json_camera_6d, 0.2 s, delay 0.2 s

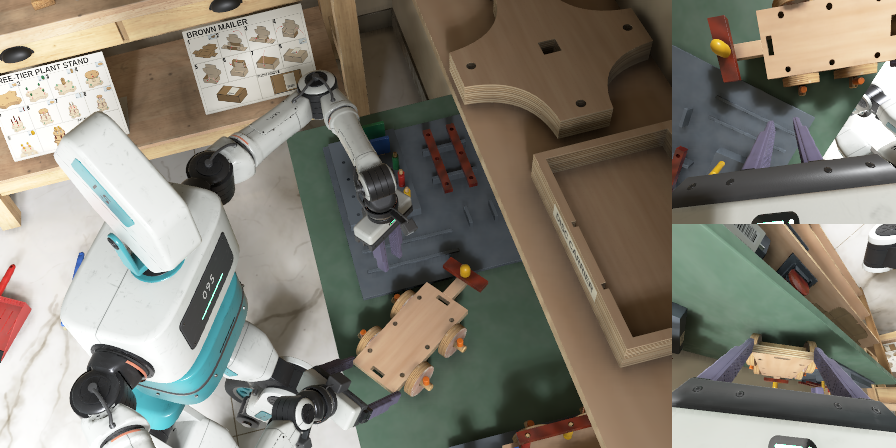R 72 315 1646, 57 -7 82, -73 -50 46, 110. L 116 74 1762, 14 59 79, -67 65 -36, 34. Base. Camera 1587, -12 -57 -81
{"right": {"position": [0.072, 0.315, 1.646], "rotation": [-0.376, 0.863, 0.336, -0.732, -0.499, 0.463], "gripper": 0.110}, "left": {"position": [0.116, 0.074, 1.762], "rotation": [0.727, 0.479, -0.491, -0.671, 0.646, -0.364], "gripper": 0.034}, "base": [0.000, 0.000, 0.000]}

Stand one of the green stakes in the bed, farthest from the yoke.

{"right": {"position": [0.071, 0.315, 1.646], "rotation": [-0.376, 0.864, 0.336, -0.732, -0.499, 0.463], "gripper": 0.100}, "left": {"position": [0.105, -0.013, 1.807], "rotation": [0.718, 0.448, -0.533, -0.672, 0.645, -0.364], "gripper": 0.034}, "base": [0.000, 0.000, 0.000]}
